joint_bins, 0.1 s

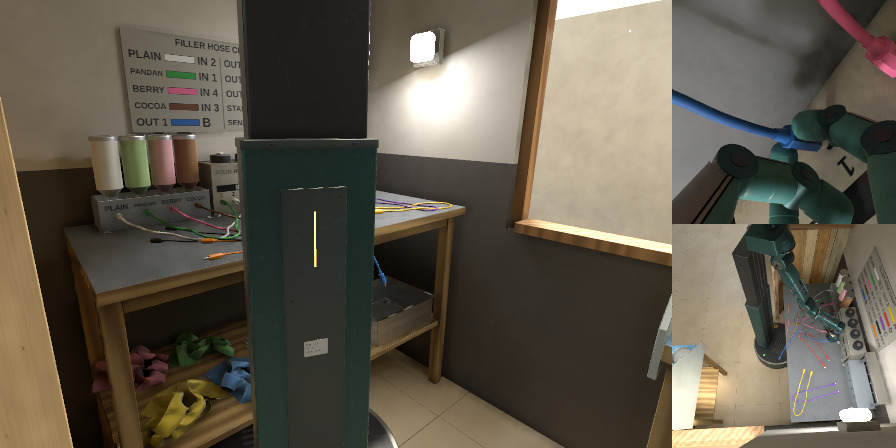R joints 12 27 54 -8 -93 -34, 547 -75 48, 40 17 -90, 83 35 44, 22, tips 0 29 106, 13 8 150, -12 7 149. Torso joints 792. Base. Camera -789 169 298, 92 -31 -25, -32 -95 1

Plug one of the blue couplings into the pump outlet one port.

128 130 126 128 129 129 13 128 128 128 128 128 128 128 128 128 128 128 128 128
